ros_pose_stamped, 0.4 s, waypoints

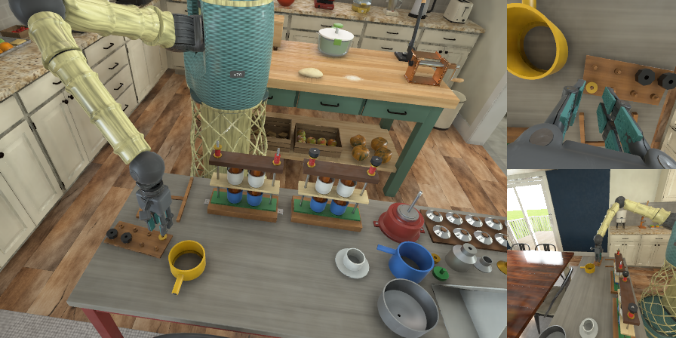R 732 -316 923, 0 0 -100, -54 -84 -1, 32. Camera 1343 -193 1674, -73 19 -66, 19 98 7
pose: {position: {x: 0.7318, y: -0.3156, z: 0.9227}, orientation: {x: -0.960, y: 0.281, z: -0.001, w: 0.003}}
gripper: {position: 0.0322}

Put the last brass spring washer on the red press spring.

pose: {position: {x: 0.7329, y: -0.3161, z: 0.8732}, orientation: {x: -0.960, y: 0.281, z: 0.001, w: 0.002}}
